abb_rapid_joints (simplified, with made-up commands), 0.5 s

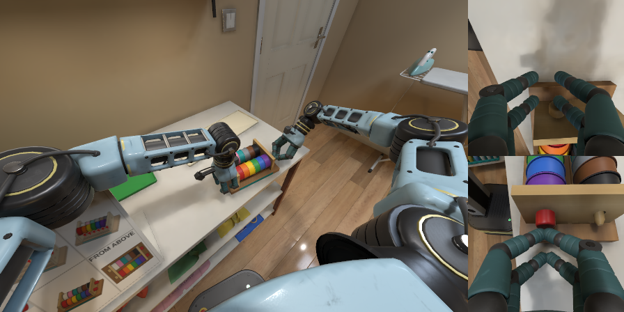R joints 91 73 -111 73 -42 79 163, 454 -385 822, -5 65 -76, 100 8 0, 0, tips 18 -7 129, 19 3 128, -19 6 129, -19 -5 129. L joints 97 -10 -105 75 -84 76 89, 417 -131 833, 7 1 -100, 99 9 7, 19, tips 19 18 131, 19 -17 131, -19 -17 131, -19 18 131. Torso joints 611. Base. Camera 125 -37 1310, 62 -28 -74, -41 -91 0
T_ROB_R: MoveAbsJ [90.8,72.8,-111.4,72.6,-42.5,78.9,162.8], v10, fine, tool0;
T_ROB_R: g_MoveTo 0.0;
T_ROB_R: Set_thumb [18.0,-7.2,129.0];
T_ROB_R: Set_index [18.6,3.5,127.9];
T_ROB_R: Set_middle [-18.6,6.0,129.1];
T_ROB_R: Set_ring [-18.6,-4.7,129.0];
T_ROB_L: MoveAbsJ [96.5,-10.1,-105.2,75.1,-83.8,75.7,89.2], v10, fine, tool0;
T_ROB_L: g_MoveTo 18.8;
T_ROB_L: Set_thumb [18.8,18.0,131.5];
T_ROB_L: Set_index [18.6,-17.0,130.7];
T_ROB_L: Set_middle [-18.6,-17.2,130.9];
T_ROB_L: Set_ring [-18.6,18.1,131.2];
Set_torso [610.9];
Set_base [0.0,0.0,0.0];

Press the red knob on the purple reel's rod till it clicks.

T_ROB_R: MoveAbsJ [90.9,72.8,-111.4,73.2,-42.7,78.4,163.1], v10, fine, tool0;
T_ROB_R: Set_thumb [18.2,-0.2,126.0];
T_ROB_R: Set_index [18.6,-7.4,123.1];
T_ROB_R: Set_middle [-18.6,-6.4,123.1];
T_ROB_R: Set_ring [-18.6,7.2,123.0];
T_ROB_L: MoveAbsJ [96.5,-10.0,-105.1,75.1,-83.7,75.7,88.7], v10, fine, tool0;
T_ROB_L: g_MoveTo 18.4;
T_ROB_L: Set_thumb [18.8,17.9,131.5];
T_ROB_L: Set_index [18.6,-17.1,130.7];
T_ROB_L: Set_middle [-18.6,-17.3,130.9];
T_ROB_L: Set_ring [-18.6,19.6,132.5];
Set_base [-0.1,0.0,0.0];
